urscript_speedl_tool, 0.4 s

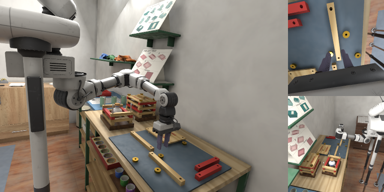R 123 381 690, 0 100 0, -80 0 -61, 34. Base. Camera 490, 2 21 98, 100 -9 0

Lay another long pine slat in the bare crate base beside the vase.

speedl(in_tool([0.071, 0.009, 0.056, 0.00, -0.01, 0.15]), a=5)
rq_move(177)
set_base([0.000, 0.000, 0.000])
